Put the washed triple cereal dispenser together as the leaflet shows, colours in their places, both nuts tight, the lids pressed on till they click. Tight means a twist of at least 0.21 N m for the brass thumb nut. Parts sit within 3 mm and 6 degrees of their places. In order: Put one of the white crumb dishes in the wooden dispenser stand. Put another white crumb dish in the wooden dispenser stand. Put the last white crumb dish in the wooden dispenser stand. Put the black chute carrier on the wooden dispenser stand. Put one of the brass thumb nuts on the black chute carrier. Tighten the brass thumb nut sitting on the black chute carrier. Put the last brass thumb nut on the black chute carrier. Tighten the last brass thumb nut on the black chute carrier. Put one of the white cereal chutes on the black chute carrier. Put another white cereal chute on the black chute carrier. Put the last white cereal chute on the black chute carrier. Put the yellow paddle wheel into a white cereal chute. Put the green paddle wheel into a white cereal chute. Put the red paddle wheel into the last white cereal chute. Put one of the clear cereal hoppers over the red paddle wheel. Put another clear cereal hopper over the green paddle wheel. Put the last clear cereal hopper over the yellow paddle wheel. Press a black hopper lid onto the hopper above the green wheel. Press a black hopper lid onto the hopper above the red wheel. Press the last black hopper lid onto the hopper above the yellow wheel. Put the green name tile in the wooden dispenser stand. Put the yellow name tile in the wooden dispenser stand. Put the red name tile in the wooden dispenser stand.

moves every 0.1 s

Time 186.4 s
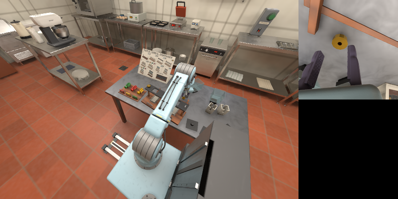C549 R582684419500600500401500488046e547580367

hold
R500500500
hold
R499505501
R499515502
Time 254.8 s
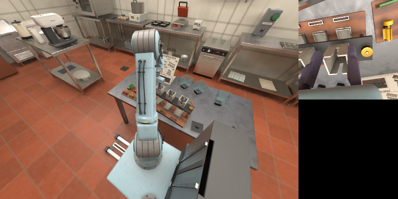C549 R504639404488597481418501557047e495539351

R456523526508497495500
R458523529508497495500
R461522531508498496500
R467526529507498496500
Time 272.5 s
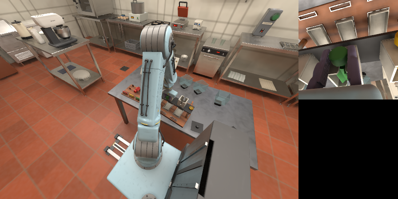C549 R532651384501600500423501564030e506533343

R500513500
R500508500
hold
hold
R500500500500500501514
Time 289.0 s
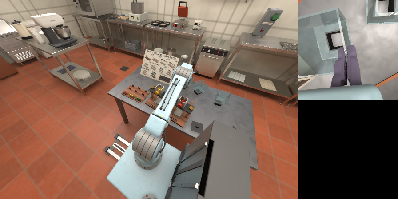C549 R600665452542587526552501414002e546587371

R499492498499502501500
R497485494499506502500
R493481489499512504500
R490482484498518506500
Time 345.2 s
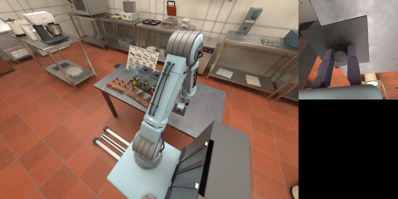C549 R558656365500600500546500589024e527534338

R479453516500491500500
R479454515500491500500
R479455515500491500500e478483474
R479454516500491500500e482485474
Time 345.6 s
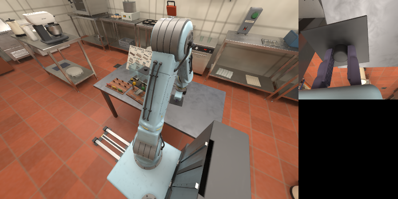C549 R548636372500600500533500594024e514525327

R478454517500491500500
R477455517500491500500
R476456517500490500500
R476457518500489501500
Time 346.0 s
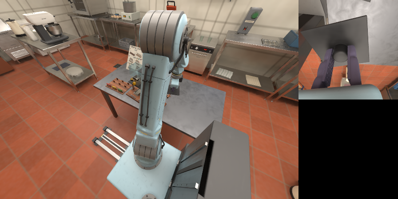C549 R538616379500600500520500598024e507521318

R474458520500489501500
R469464523500487500500
R464473526500485500500
R460483530500483500500
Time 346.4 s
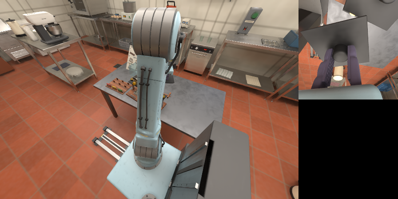C549 R525600389500600500500500600024e503520316

R458491532500482500500
R457497532500482500500
R456500532500482501500
R457501532500482501500e494511525
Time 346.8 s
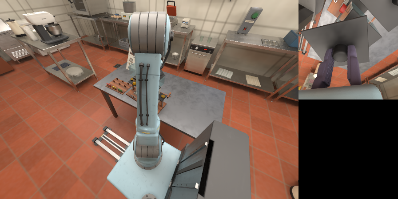C549 R506598402500600499473501596024e499523325

R457500531500482500500e494512526
R457500532501481500500
R456500532501481500500
R457502532500482500500
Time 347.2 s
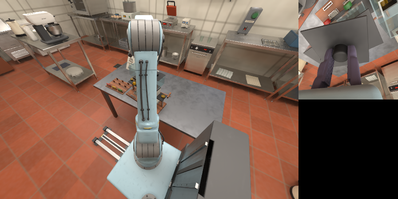C549 R487598416500600499447500585024e495529337

R456504532500482500500
R460511529500483501500
R463516526500484501500
R472517521501488500500
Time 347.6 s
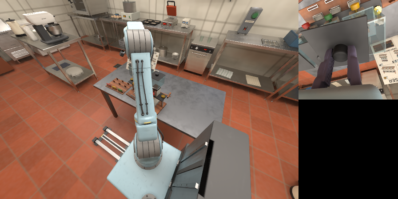C549 R469602428499600499427501569024e488539350

R481514514501492500500
R490507507
hold
R500500500500500500500
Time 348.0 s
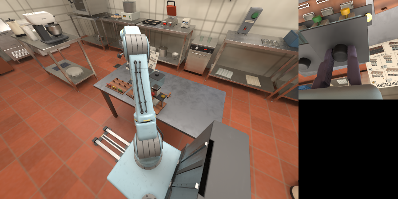C549 R464606432500600499423500563024e485543355

hold
R501500501
R505501508
R509501515
R509502516
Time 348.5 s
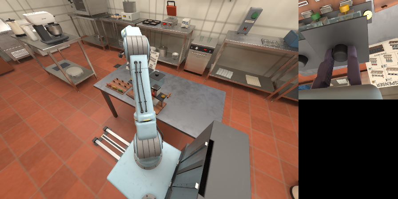C549 R466606436500600499422500563024e486545357

R507502513500499500500
R504503507
R502505503
R500506500
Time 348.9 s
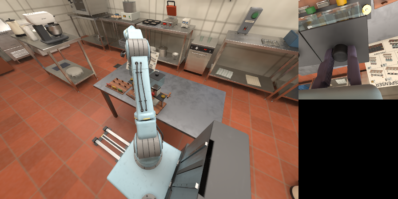C549 R468607439500600499422500562024e486548360

R500507500
R500507500
R500507500
R500508499
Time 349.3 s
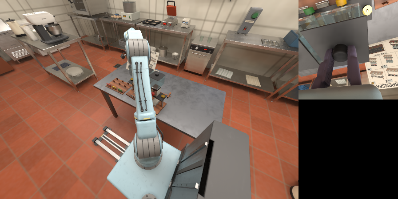C549 R468610439500600499422500562024e486548361

R500507500
R500507499
hold
hold
R500504500
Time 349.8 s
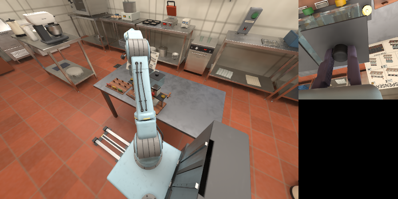C549 R468611440499600500422499562024e486548361

R500501500499500500514
R500500499499500500512
R500499499500500500500
hold
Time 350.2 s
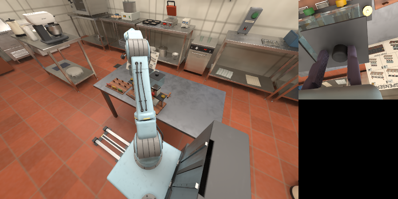C549 R468611439500600500422500562036e486548360

R500499500
R499494501
R499487501
R499480501
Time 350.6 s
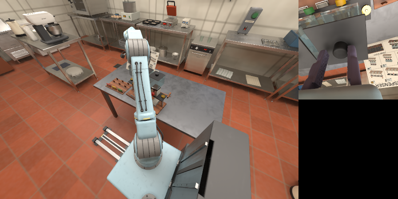C549 R468608439499600500422500562036e486548360

R498477500500500500529
R492485497501500499500
R483497495502499498500e494496495
R472507492503498497500
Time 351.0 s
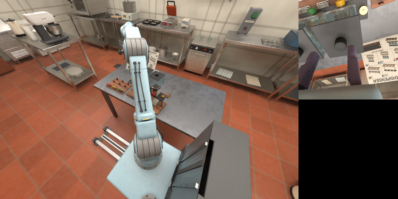C549 R464602439501600501422500562062e484547359

R463514490504497496500
R459523490505497496500
R462532494505497497500
R468540498505498497500
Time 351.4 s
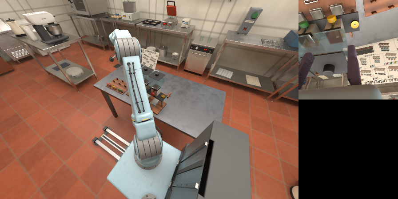C549 R448611435506599508419500558065e475546356

R473544501504498498500
R475548502503498498500
R476549504503498498500
R476547505504498498500
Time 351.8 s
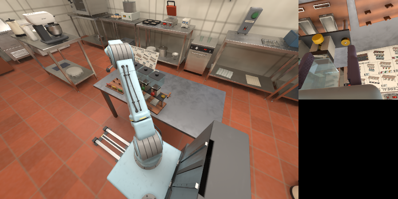C549 R436632435509599513417500556065e467554360

R477547506504499498500e481526513
R477547508503499498500
R477547511503498498500
R477547512503498498500
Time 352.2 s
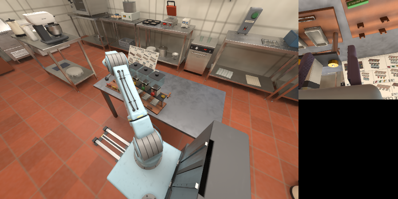C549 R426652439512598518416500554065e458567366

R477546512504498498500
R479545513504498498500
R480542512503498498500
R484534510503499499500
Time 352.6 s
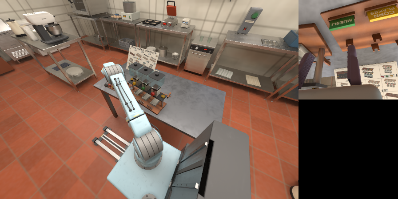C549 R417672444515596523415500552065e448586370

R488523507502499499500
R494511504
R498504501
hold
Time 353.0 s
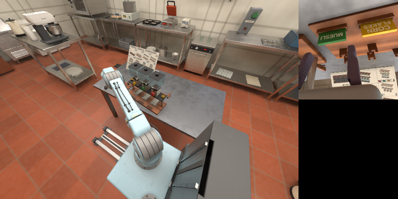C549 R414678446515596525414500551065e445594371

hold
R500508500
R500515500500501500500
R500517500
